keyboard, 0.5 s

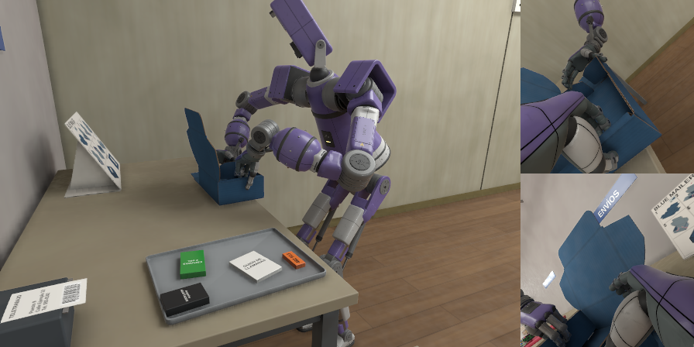R -136 351 1325, 39 18 -90, -85 -32 -43, 96, tips 15 -20 118, 21 110 121, 5 112 121, -9 112 119. L -54 376 1124, -18 98 -9, 43 0 -90, 19, tips 15 -32 122, 23 -66 123, 6 -65 122, -10 -40 62. Base. Camera 1230, 0 29 96, 100 1 0

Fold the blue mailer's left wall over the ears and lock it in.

R> thumb 0 -3 0 index 0 2 0 middle -1 1 1 ring 0 -1 0 L> d2 f4 s5 x19 thumb 1 -7 -2 index 0 8 -2 middle -1 9 -2 ring 0 -1 -3
